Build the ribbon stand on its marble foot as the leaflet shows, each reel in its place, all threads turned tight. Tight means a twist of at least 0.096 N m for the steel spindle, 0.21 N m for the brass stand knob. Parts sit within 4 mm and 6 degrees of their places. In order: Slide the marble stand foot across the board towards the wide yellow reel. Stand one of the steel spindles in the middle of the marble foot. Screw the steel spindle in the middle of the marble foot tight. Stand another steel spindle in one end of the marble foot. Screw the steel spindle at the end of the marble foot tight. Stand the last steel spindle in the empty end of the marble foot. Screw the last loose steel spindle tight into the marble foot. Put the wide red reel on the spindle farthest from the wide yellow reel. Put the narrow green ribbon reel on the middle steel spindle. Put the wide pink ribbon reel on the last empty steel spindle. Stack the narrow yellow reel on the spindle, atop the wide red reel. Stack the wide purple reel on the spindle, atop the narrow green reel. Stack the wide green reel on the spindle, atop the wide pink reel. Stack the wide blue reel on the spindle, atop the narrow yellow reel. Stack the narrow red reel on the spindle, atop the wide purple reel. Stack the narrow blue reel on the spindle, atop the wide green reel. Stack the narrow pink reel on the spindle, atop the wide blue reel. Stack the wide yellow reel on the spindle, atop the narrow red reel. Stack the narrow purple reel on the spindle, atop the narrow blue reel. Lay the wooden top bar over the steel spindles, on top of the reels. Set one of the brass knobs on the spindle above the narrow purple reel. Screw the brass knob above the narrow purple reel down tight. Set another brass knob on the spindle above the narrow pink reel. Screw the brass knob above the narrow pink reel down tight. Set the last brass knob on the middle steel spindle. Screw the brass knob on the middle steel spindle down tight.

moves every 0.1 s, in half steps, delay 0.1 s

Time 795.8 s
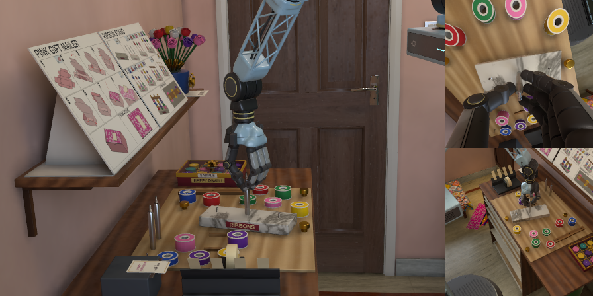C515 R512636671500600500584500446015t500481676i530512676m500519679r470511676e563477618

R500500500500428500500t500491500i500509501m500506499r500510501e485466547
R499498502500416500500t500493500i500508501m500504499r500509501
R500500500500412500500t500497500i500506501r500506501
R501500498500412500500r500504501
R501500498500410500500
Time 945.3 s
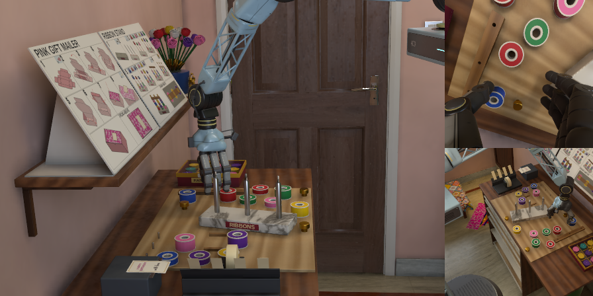C515 R485650719501600497532497405100t500437676i530561678m500560678r470560678e541494671

R505500503500510500500
R509500505500520500500
R513500510500536500500
R518500513500548500500e500496500
R522500515500556500500
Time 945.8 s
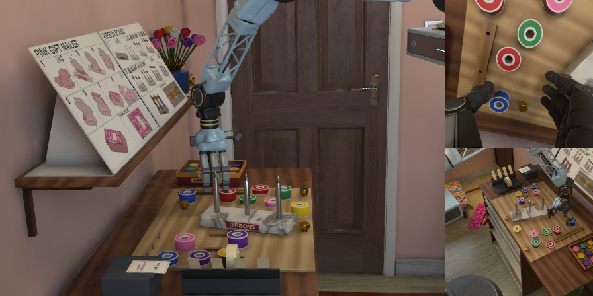C515 R487650721501600497513497401100t500437676i530561678m500560678r470560678e541494670

R523500516500560500500
R522500515500562500500
R522498515500560500500
R519500511500552500500
R517500510500544500500
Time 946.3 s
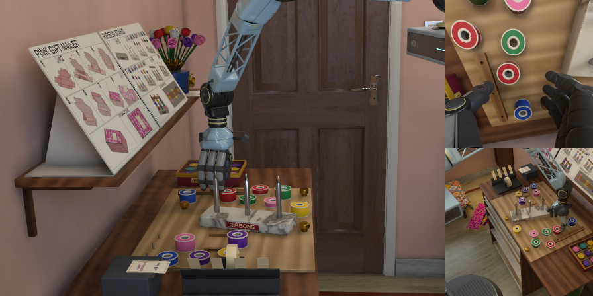C515 R493650725499600497459497409100t500437676i530561678m500560678r470560678e542493668

R512500507500532500500
R506500506500520500500
R502500504
R502500501500502500500
hold
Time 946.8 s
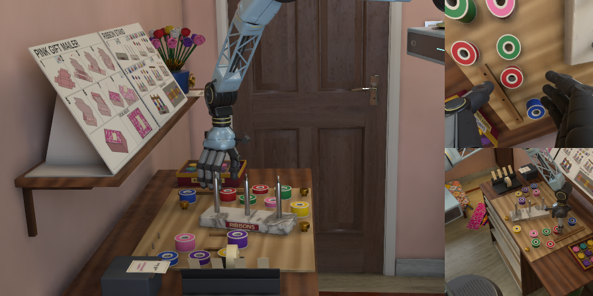C515 R495650726498600498441497420100t500437676i530561678m500560678r470560678e542494667

hold
R503498502500512500500
R509498505500526500500e500498500
R514500508500538500500e500500500
R515500511500546500500e500502496
R513500510500540500500e500502496
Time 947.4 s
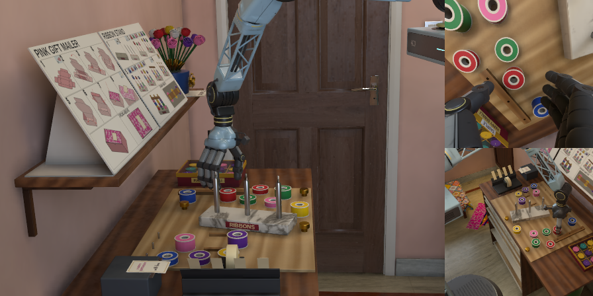C515 R497650727498600498428497431100t500437676i530561678m500560678r470560678e542493667

R510500506500528500500
R506500501500514500500
hold
hold
hold
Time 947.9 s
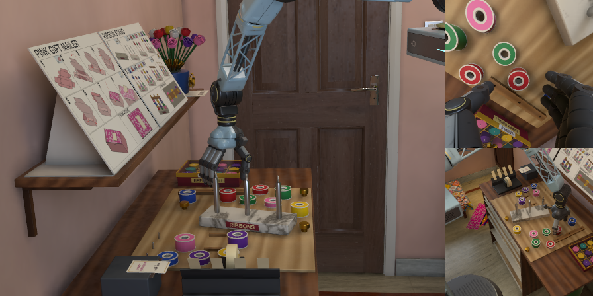C515 R499650728497600499414497449100t500437676i530561678m500560678r470560678e542493666

R500516500t500505500i500496500m500497500r500497500
R498532499t500509500i500493500m500493500r500493500
R498542499t500511500i500490500m500490500r500490500
R499538502t500509500i500489500m500489500r500489500
R500532500500502500500t500507500i500489500m500489500r500489500
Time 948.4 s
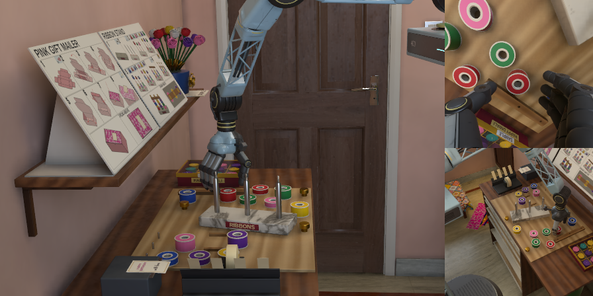C515 R498656728498600499414497448087t500444676i530555678m500554678r470554678e541498666

R500524500t500505500i500489500m500489500r500489500
R500516500500500500500t500507500i500489500m500488500r500488500
Rt500509500i500488500m500488500r500488500
R500502500t500511500i500495500m500495500r500495500
R500500500t500512500i500495500m500496500r500495500
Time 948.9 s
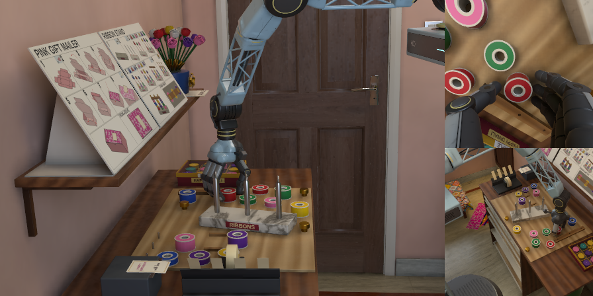C515 R498661728498600498414498449060t500454676i530538678m500537678r470537678e541503667

Rt500502500i500498500m500497500
R500496500t500506498i500494499m500494499r500494499
R500482500t500510497i500493499m500490498r500493499
R500464496t500512497i500493499r500493499
R496448479t500512498i500494499m500488498r500494499
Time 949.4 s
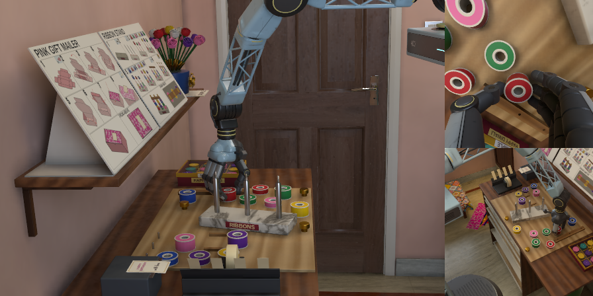C515 R498660728498600498414497449049t500462675i530530677m500534678r470530678e541502667

R493438459t500509498m500489498
R487428437t500506499i500499500r500499500
R486422423t500503499i500501500m500490498r500501500e522434434
R486416420t500501500i500503501r500502501
R484412424t500501500m500491499r500503501
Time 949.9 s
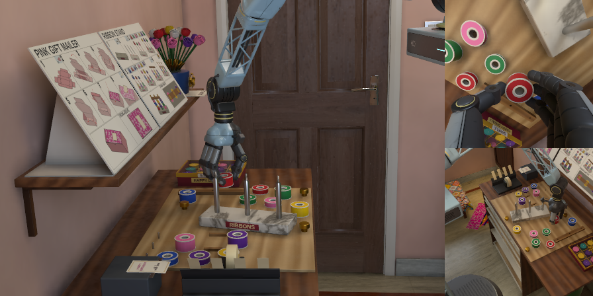C515 R496643716497600498414497449049t500463675i530525677m500535679r470525677e545488655

R486412428t500501500m500492499
R485412425i500502500
R484424419
R485442413
R486470416t500504499
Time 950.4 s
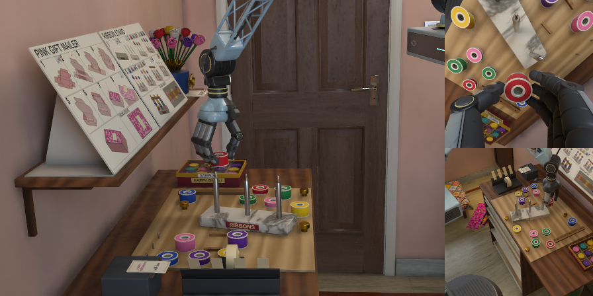C515 R492620696497600499414497449049t500461676i530529677m500533679r470527678e554472638

R486490428t500505499i500499500e520494461
R490510453m500493498
R493518475
R498514492
hold
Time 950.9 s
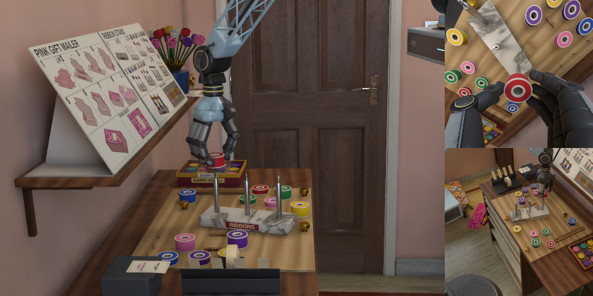C515 R490619680498600499414498449049t500461676i530528677m500533679r470527678e559471628

hold
hold
R500518500499500502500
R501536498498500503500
R500552500
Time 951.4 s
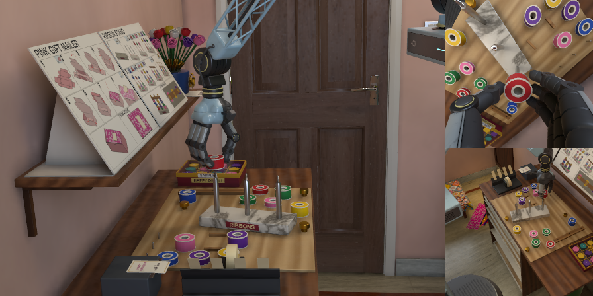C515 R490620679497600498414497449049t500461676i530528677m500533679r470527678e558472628

R499560502501500503500
R500576500
R503590499
R502592501
R501584503
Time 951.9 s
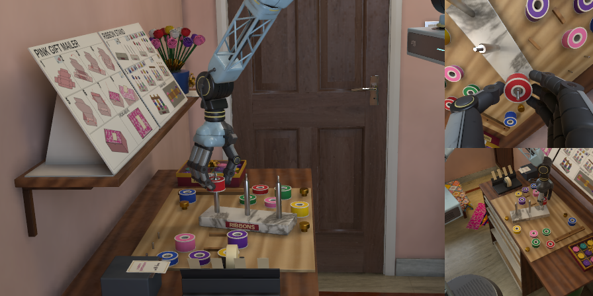C515 R490638679496600498414496449049t500461676i530528677m500533679r470527678e554485630

R500562500
R501540498
R500520500
hold
hold
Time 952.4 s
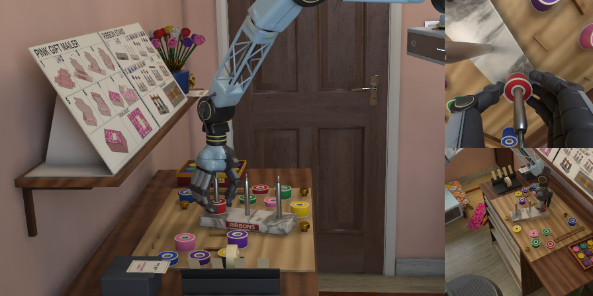C515 R490653679496600498414496449049t500461676i530528677m500533679r470527678e551496633

hold
Rt500504500m500495499
R500500500t500501500m500498500
Rt500499500m500501500
R502496501i500501500r500501500
R502478501t500499500i500502500m500501500r500502500e500480504
R502458504500498500500t500499500m500501500
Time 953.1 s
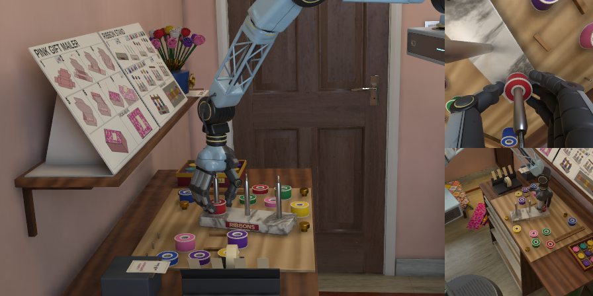C515 R490653679496600498414495449052t500460676i530528677m500535679r470528678e551496633

R508434514500490500500t500497500i500504500m500503500r500504500
R517418523500484500500t500493500i500509500m500507499r500509500
R521402533500478500500t500490500i500514500m500510499r500515500
R524398539499474497500t500489500i500515500m500511499r500516500
R527400545499470497500t500488500i500514501m500511500r500515500
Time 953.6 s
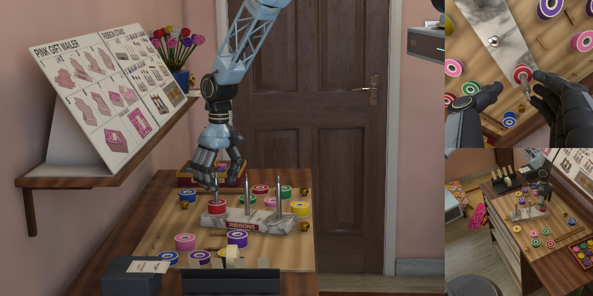C515 R492635684495600498420495440064t500454676i530537678m500542678r470537678e553479634

R530410552501466498500t500488500i500513501m500510500r500513500e517418535
R537434560501460498500t500488500i500512500m500511500r500512500
R542462568502454497500t500490500i500510500m500509500r500510500
R544496571502452497500t500494500
R541524569501452498500t500498500
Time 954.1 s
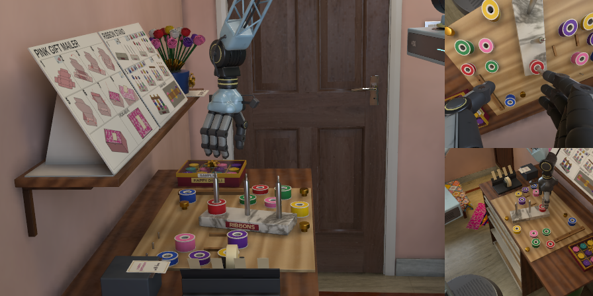C515 R501615698497600497445496416097t500438676i530557678m500558678r470558678e556460645

R539556564501458498500t500501500
R534580554501464498500e466542571
R530596545501468498500e465556572
R526600540501472498500t500501500e467562569
R522596534500478500500e472564560
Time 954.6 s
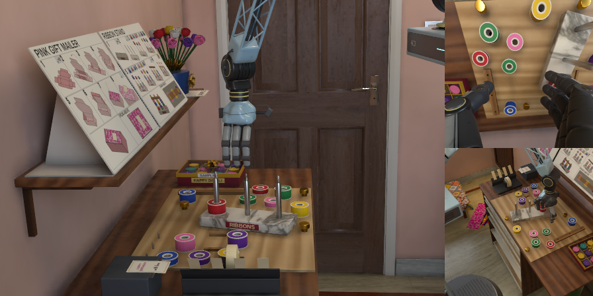C515 R511631714500600497480497402100t500436676i530560678m500560678r470560678e549466663

R516584525499482502500e477560552
R510564515502490501500e485546535
R504542505502496501500e491530520
R502522501e496516511
Re500502504
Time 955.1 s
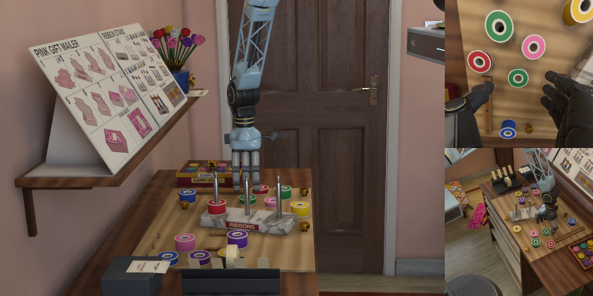C515 R514651720501600497494497400100t500437676i530560678m500560678r470560678e543480674

hold
hold
R501516498t500502500i500499500m500499500r500498500
R500532500t500506500i500496500m500495500r500495500
R500540500t500509500i500492500m500492500r500492500
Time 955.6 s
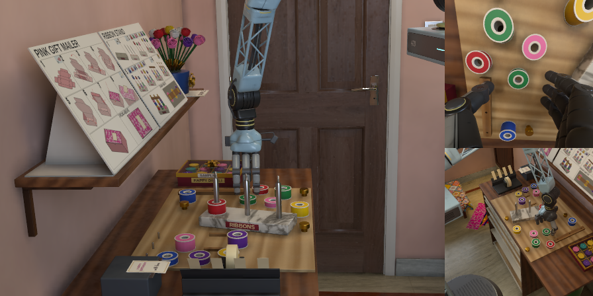C515 R514653720500600497494497400100t500437676i530560678m500560678r470560678e543482675

R498538499t500511500i500490500m500490500r500490500
R501532498i500489500m500489500r500489500
R500524500t500506500i500489500m500489500r500488500
R500514500t500506500i500488500m500488500r500488500
R500508500t500508500i500488500m500488500r500488500
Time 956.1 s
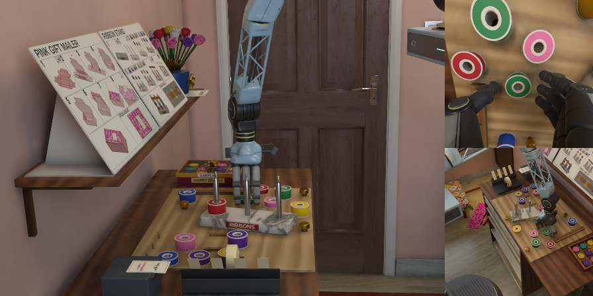C515 R514662719501600497494497400074t500448676i530547678m500546678r470546678e541490676

R500502500t500510500i500489500m500494500r500495500
Rt500512500i500495500m500495500r500495500
Rt500501500m500498500r500498500
R500496500t500506499i500496499m500494499r500494499
R500482500t500511497i500492498m500490498r500491498
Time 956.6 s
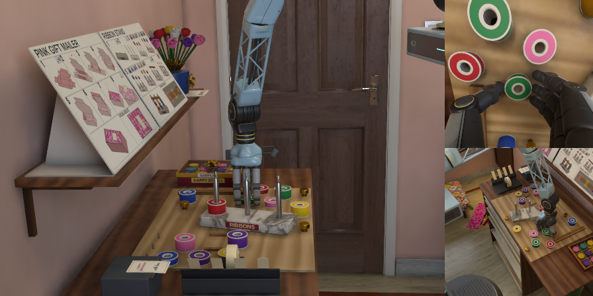C515 R514663719500600497494497400053t500460676i530534679m500536678r470535678e541491677

R500464496t500516496i500490498m500489498r500490498
R500448479t500513497
R498436460i500495500m500487498r500495500
R496426438t500507499i500498500m500488498r500498500
R494418425t500504500i500501501m500489498r500501501
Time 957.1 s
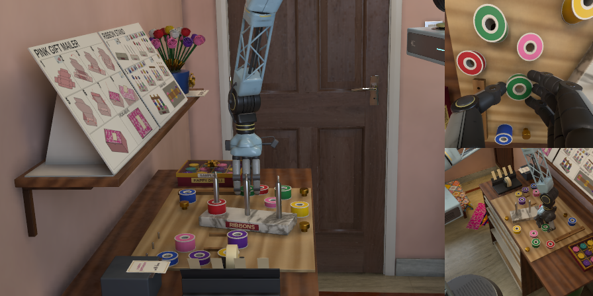C515 R514653715500600497494497400048t500464675i530524677m500536679r470524676e543481671

R494414423t500502500i500503501m500490498r500503501e533426427
R494414423t500501500m500491498e537428427
R495414424t500501500i500503501r500503501
R496414422t500501500m500493499
R496426415i500502500r500502500
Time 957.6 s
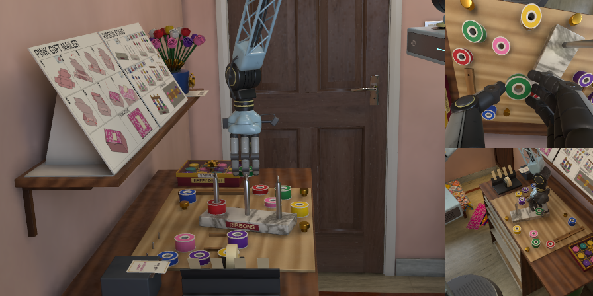C515 R513630696500600497494497400050t500461676i530526678m500534679r470526677e553462652

R495444412
R493470415
R494492425
R496510451t500504499i500499500m500494499
R498518476t500505499m500493499r500499500
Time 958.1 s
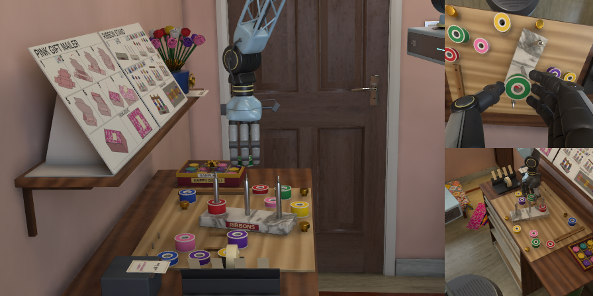C515 R512618673500600498493498400050t500460676i530528678m500534679r470528678e564454634

R500514493
Rm500493498
Rt500504499
hold
R500502500t500503499i500501500m500494499
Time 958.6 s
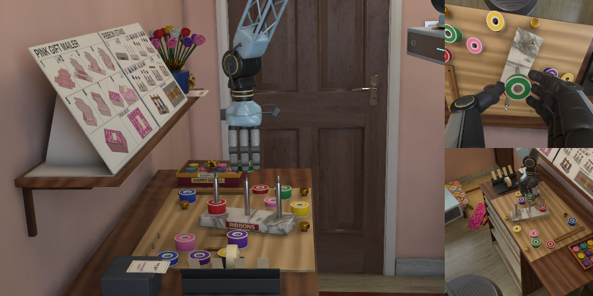C515 R512621670500600497494497400049t500461676i530527678m500533679r470527677e563456632

R500518500497500501500
R500534500t500504499e480516528
R501550503497500501500t500505499i500499499m500493498e475528527
R501560503t500506499
R503576499i500499500r500499500
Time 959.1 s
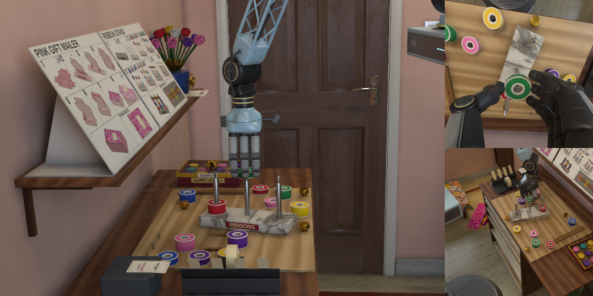C515 R512627670500600496494496400050t500460676i530527678m500533679r470527677e560460635

R499586497
R500590500m500492499
R500582500
R502562501
R500540500m500493498e485526522
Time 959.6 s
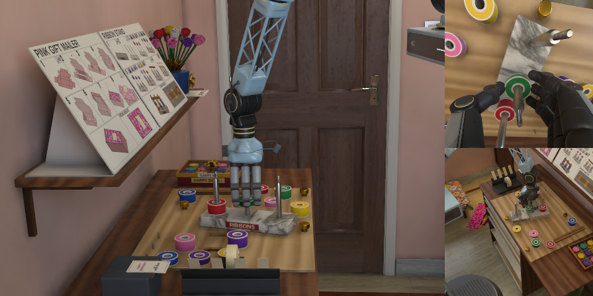C515 R512649670501600496493496400049t500461676i530527678m500533679r470527677e552477638

R500518500t500505499r500501500e492512514
Rt500504499
Rt500504500
hold
Rt500503500m500495499
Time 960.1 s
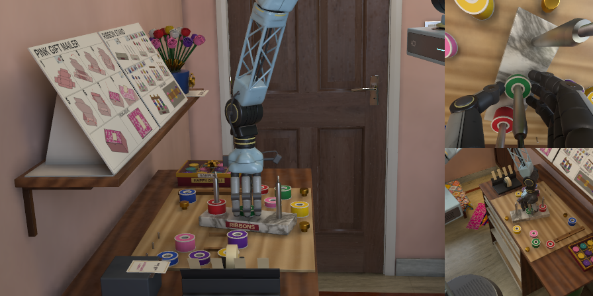C515 R512654670500600496494496400049t500461676i530527678m500533678r470527677e550481640

R499502502t500502500m500498500
Rt500500499m500501500
R500500500i500501500r500501500
R500494500t500499500i500502500m500501500
R499478497t500498500m500501500r500502500
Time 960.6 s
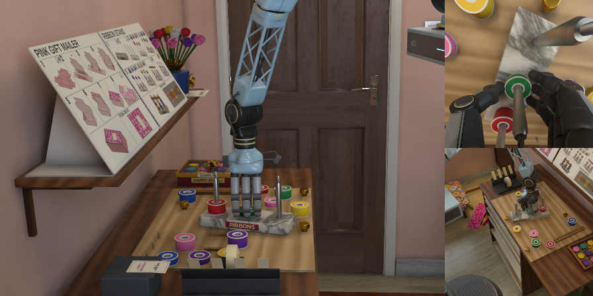C515 R512655670500600496494496400052t500460676i530527678m500535679r470528678e550481641

R492464491500502500500t500496500i500504500m500503500r500504500
R469464473501510503500t500493500i500509500m500507500r500509500
R447474456501518503500t500489500i500516501m500510500r500515501
R427482438502524504500t500489500i500517500m500511499r500516500
R419488428503530506500t500489500i500516500m500511499r500515500
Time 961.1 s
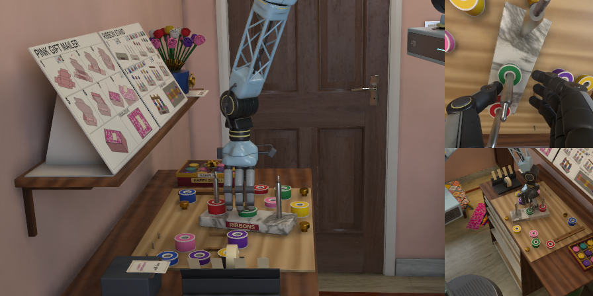C515 R506648665498600496487495401065t500453676i530536678m500541679r470537678e554478634

R415490424505530507500t500489500i500513500m500511500r500513500
R412492424505530507500t500488500i500512500m500511500r500512500
R410496423503530506500t500490500i500510500m500509500r500510500e523556444
R414500425503530506500t500495500i500506500
R424504436501526505500t500499500
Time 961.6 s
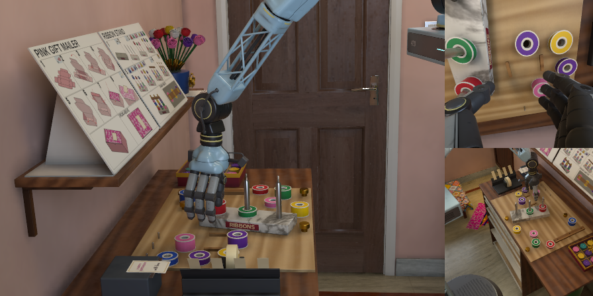C515 R483645645493600501460498408097t500437676i530558678m500558678r470557678e561491615

R439512449500522504500t500501500
R461524471499514502500t500502500m500501500
R481532489
R493522500
hold
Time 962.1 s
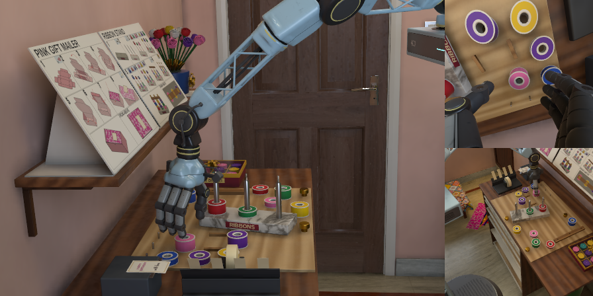C515 R470650633492600503446499416100t500437676i530560678m500560678r470560678e563507610

R500500500
hold
R499504502t500502500i500499500m500498500r500498500
R499516502t500506500i500495500m500495500r500495500
R497530501t500509500i500492500m500492500r500491500
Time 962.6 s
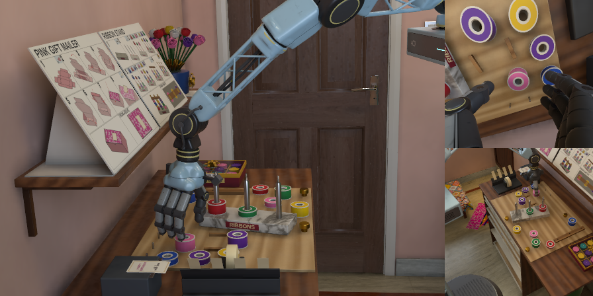C515 R469651633491600503446498416099t500437676i530560678m500560678r470560678e562508611

R497538501t500511500i500489500m500490500r500489500
R497538501i500489500m500489500r500489500
R497532501t500506500i500489500m500488500r500489500
R497522501t500507500i500489500m500488500r500489500
R499514502t500509500i500488500m500488500r500488500
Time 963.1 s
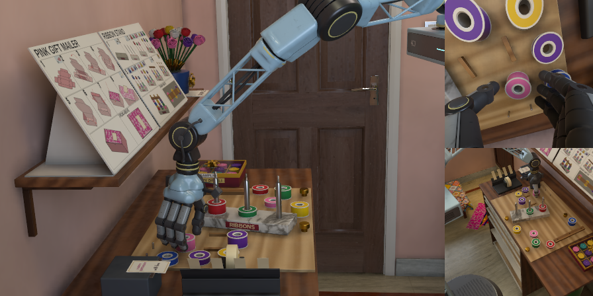C515 R468660633492600503446498416074t500449676i530546678m500546678r470545678e561516613

R499508502t500511500i500495500m500495500r500495500
Rt500512500i500495500m500495500r500495500
Rt500501500i500498500m500498500r500498500
Rt500505499i500494499m500494499r500494499
R500496500t500510497i500491498m500491498r500492498
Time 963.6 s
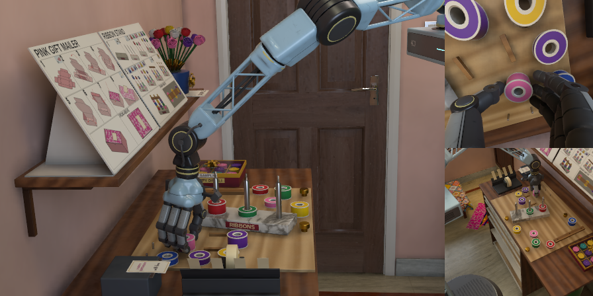C515 R468662634491600503446498416052t500460676i530535678m500536678r470535678e561518613

R502480501t500515496i500490498m500490498r500491498
R506462501t500513497i500494499e501460494
R525444505i500496500m500487498r500495500
R550436510t500508499m500488498
R573428514t500506499i500500501m500488498r500499500
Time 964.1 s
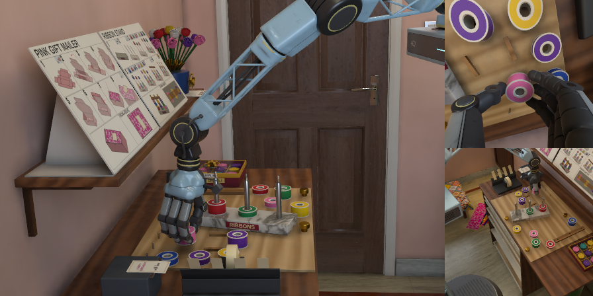C515 R470655634491600503446497416048t500465675i530525677m500536679r470526676e562510612

R588424516t500503500i500502501m500490499r500501501
R594422521t500502500m500491499r500502501e533384482
R597424523t500501500i500503500m500492498e534384492
R599430532t500501500m500493498r500502500
R601440537t500501500i500502500r500502500
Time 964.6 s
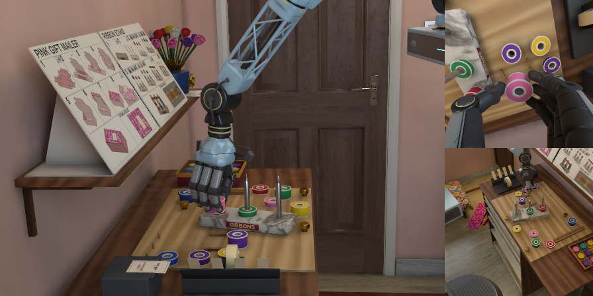C515 R492635639490599502446497416049t500462676i530527678m500535679r470526678e570480607

R602448547t500501500r500502500
R602456556t500503499m500494499r500501500
R600462559t500505499
R595466559t500506499i500499500m500494499r500499500
R583472552m500493499
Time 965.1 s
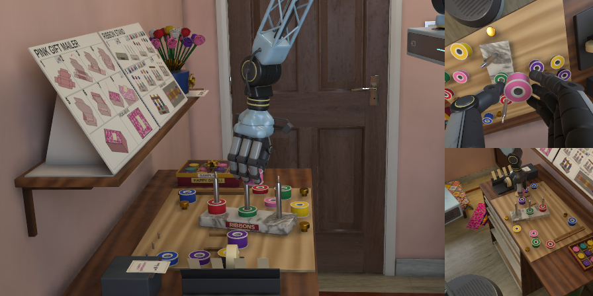C515 R519622652490600502446497416049t500461676i530528677m500534678r470528678e575455614

R567480540
R544496528e495478529
R523510516t500504499m500493499
R509512508i500501500
R503506502t500503499m500494499
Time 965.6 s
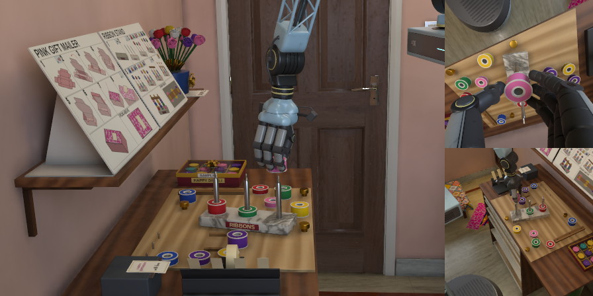C515 R534618661491600502446497416049t500462676i530527677m500534679r470528678e575445624

Rr500501500
hold
R499502502m500493498
R501516503499502502500t500504499r500499500
R503534502500500504500t500505499i500499500
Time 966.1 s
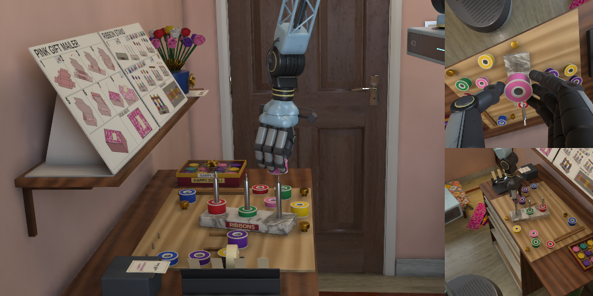C515 R534619661491600503446497416049t500461676i530528677m500534679r470528678e574446624

R503550502t500506499
R500560500m500493499
R501576498
R500590500e473596466
R500592500t500505499e477602464
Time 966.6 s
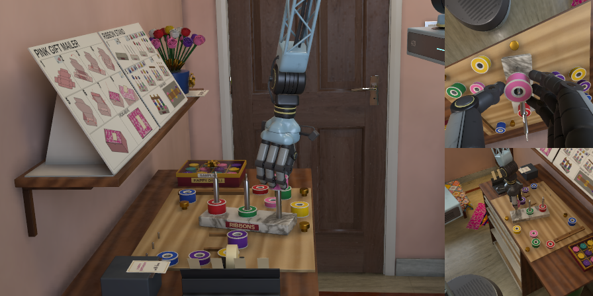C515 R534633661490599502446497416049t500462676i530527677m500534679r470527678e568458622

R500584500t500504499e483594469
R500564500i500501500e489572480
R502542501t500503500m500493499r500501500e495548485
R500518500e499524490
Re501510494
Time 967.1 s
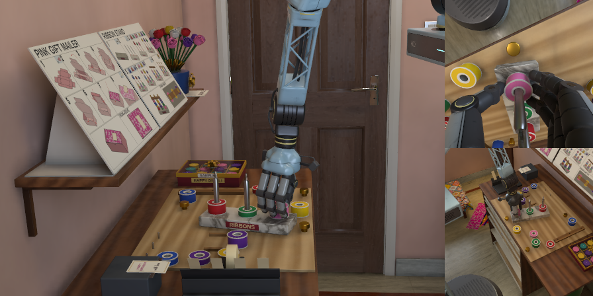C515 R534653662490599502446497416049t500461676i530528677m500534679r470527678e563479616

hold
hold
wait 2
R500500500t500502500m500497499
Rt500499500m500499500
Ri500501500m500501500r500501500
